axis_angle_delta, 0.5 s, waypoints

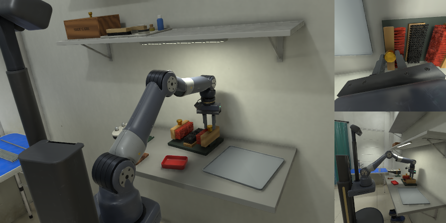R 654 -174 116, 0 0 -100, 7 100 0, 30. Base. Camera -600 -501 697, 86 37 -35, 36 -93 -11

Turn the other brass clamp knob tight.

position: -0.1 -0.1 0.0; rotation: 0.01 0.00 1.00 41.3; gripper: 4.5
base: 0.0 0.0 0.0
